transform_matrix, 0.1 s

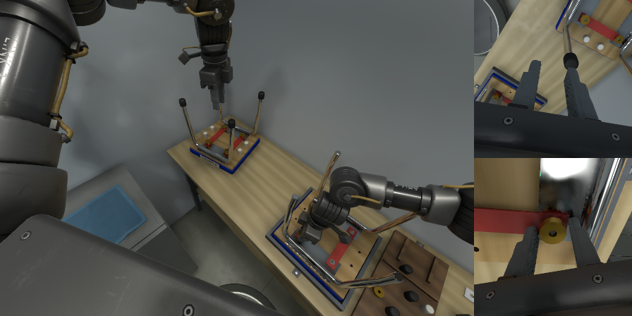R 416 -121 73, -2 9 -100, -99 15 3, 36. L 601 249 410, 0 -1 -100, 100 -2 0, 29. Base. Camera 123 25 753, 61 21 -76, 32 -95 0
right matrix: -0.151 -0.988 -0.018 0.416 -0.985 0.149 0.087 -0.121 -0.083 0.030 -0.996 0.073; gripper: 0.036
left matrix: 0.016 1.000 0.001 0.601 1.000 -0.016 -0.007 0.249 -0.007 0.001 -1.000 0.410; gripper: 0.029
base: 0.000 0.000 0.000

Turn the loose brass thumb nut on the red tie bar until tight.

right matrix: -0.054 -0.998 -0.018 0.416 -0.995 0.052 0.088 -0.121 -0.086 0.023 -0.996 0.073
left matrix: 0.016 1.000 0.001 0.601 1.000 -0.016 -0.007 0.250 -0.007 0.001 -1.000 0.410
